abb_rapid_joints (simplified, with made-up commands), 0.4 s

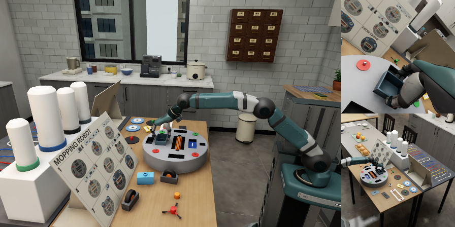R joints 86 44 53 46 -1, 130 -728 962, -1 0 -100, 9 -100 0, 53, tips 16 12 124, 24 78 125, 6 81 126. Torso joints 473. Base. Camera 1060 -363 1495, -88 -30 -37, -33 94 2
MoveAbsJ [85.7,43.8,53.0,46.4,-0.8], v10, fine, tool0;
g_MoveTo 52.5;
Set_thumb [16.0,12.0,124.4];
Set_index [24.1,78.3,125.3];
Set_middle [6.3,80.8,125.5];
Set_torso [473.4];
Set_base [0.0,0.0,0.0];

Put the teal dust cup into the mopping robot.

MoveAbsJ [85.6,43.8,54.4,45.1,-0.9], v20, fine, tool0;
g_MoveTo 57.4;
Set_thumb [15.9,8.6,124.5];
Set_index [23.9,81.7,125.6];
Set_middle [6.3,84.1,125.7];
Set_base [0.3,0.0,0.0];
